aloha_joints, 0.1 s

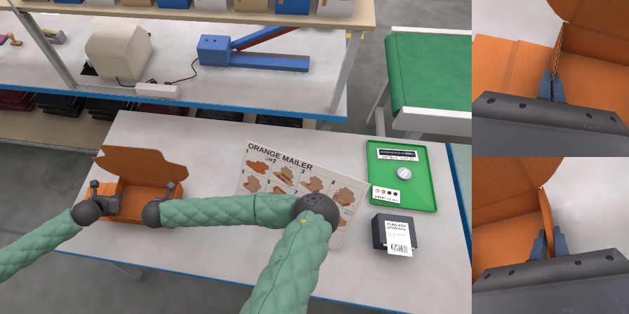R joints 62 42 -96 111 24 -79 103, 727 -157 48, 55 -17 -82, -33 -94 -3, 15. L joints 45 36 -73 101 23 -57 51, 804 73 30, 60 -21 -77, -33 -94 0, 2. Torso joints 803. Base. Camera 205 -362 1125, 53 -5 -85, -19 -98 -6
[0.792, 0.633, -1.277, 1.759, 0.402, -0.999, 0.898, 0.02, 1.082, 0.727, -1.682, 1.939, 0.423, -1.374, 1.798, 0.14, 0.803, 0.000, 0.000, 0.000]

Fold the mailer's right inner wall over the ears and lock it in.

[0.786, 0.636, -1.280, 1.754, 0.397, -0.979, 0.894, 0.00, 1.086, 0.721, -1.686, 1.932, 0.436, -1.400, 1.788, 0.00, 0.802, 0.000, 0.000, 0.000]
